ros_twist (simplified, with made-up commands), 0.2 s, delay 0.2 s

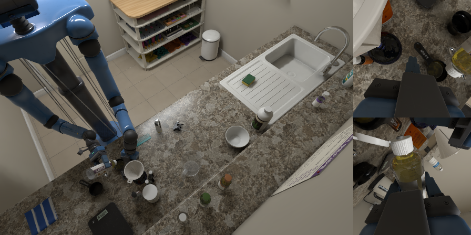R 573 -86 141, 98 -11 -14, 17 76 62, 61. L 625 26 60, 33 -46 -83, -82 -58 0, 0. Base. Camera 1103 79 1215, -43 28 -86, 61 79 -4

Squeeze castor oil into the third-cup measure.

right_twist: {linear: {x: 0.000, y: 0.000, z: 0.000}, angular: {x: 0.00, y: 0.00, z: 0.00}}
right_gripper: {position: 0.059}
left_twist: {linear: {x: 0.000, y: 0.000, z: 0.000}, angular: {x: 0.00, y: 0.00, z: 0.00}}
left_gripper: {position: 0.001}
cmd_vel: {linear: {x: 0.000, y: 0.000}, angular: {z: 0.00}}
